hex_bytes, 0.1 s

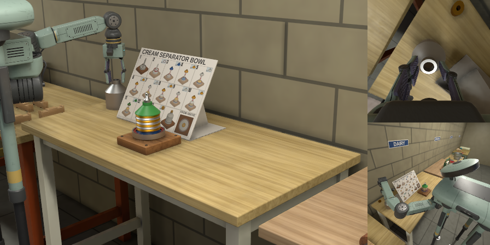R -302 519 2254, 0 100 0, 99 0 -12, 49. Base. Camera 645, -1 31 95, 100 3 0

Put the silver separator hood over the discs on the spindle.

800800800800800800D5C800800800
